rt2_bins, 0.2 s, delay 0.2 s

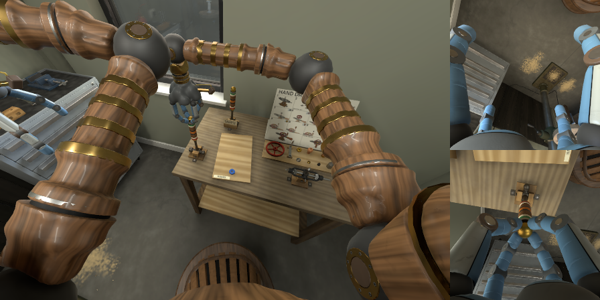R 694 91 274, 0 0 -100, -54 84 0, 21, tips 0 -20 179, 20 0 179, 0 20 179, -21 0 179. L 490 533 427, 5 1 -100, -56 -83 -4, 195, tips 0 110 179, 110 0 179, 0 -110 179, -110 0 179. Camera 113 -7 760, 61 -7 -79, -10 -99 0

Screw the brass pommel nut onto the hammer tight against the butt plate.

0 128 129 128 127 128 53 247 128 128 128 128 128 128 128 128 128 128 128 128 128 128 128 128 128 128 0 128 128 128 128 128 128 128 128 128 128 128 128
